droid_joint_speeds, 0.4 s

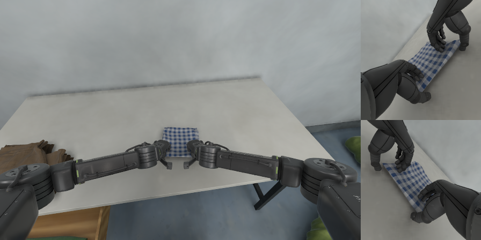R joints 54 31 -90 94 13 -52 72, 535 -50 820, 12 4 -99, 95 29 12, 37, tips 12 14 105, 17 64 105, 3 64 105, -10 65 102, -23 67 92. L joints 51 34 -86 95 13 -50 68, 533 67 820, 12 -4 -99, -95 29 -13, 38, tips 12 -14 104, 18 -64 106, 3 -65 105, -11 -65 102, -23 -67 92. Torso joints 782. Base. Head 0 46. Camera 135 0 1453, 70 0 -72, 0 -100 0

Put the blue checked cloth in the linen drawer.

[-0.01, 0.00, 0.00, 0.00, -0.03, 0.00, 0.01, 0.54, 0.000, 0.000, 0.000, 0.000, 0.000, 0.000, 0.000, 0.000, 0.000, 0.000, 0.000, 0.000, 0.000, 0.000, 0.000, 0.00, 0.00, 0.00, -0.01, 0.00, 0.01, 0.00, 0.53, 0.000, 0.000, 0.000, 0.000, 0.000, 0.000, 0.000, 0.000, 0.000, 0.000, 0.000, 0.000, 0.000, 0.000, 0.000, 0.000, 0.000, 0.000, 0.000, 0.00, 0.00]
